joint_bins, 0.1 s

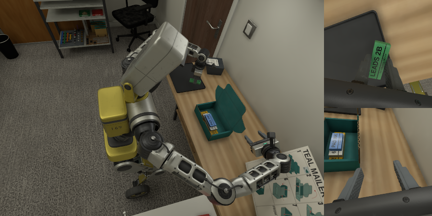R joints 80 50 -77 61 137 -70 -99, 584 -237 152, 21 82 -53, 94 -2 35, 60. L joints 95 50 -96 94 93 -87 12, 480 253 81, 1 0 -100, -52 -85 0, 26. Torso joints 366. Base. Camera -23 -491 919, 21 55 -81, 96 -27 7

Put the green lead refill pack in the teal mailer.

128 128 128 128 128 128 128 138 129 125 130 133 130 127 121 37 128 128 128 128
